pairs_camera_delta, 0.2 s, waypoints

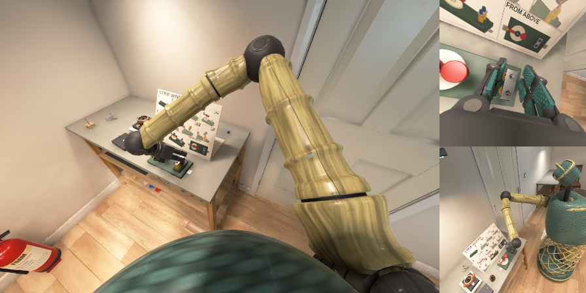R -200 46 723, 38 25 89, 87 22 -44, 35. Base. Camera 635, 0 -70 -71

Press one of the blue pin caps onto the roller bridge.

position x=+10 y=-21 z=-21 grip=-10 | base forward=+0 left=+0 turn_left=+0.0
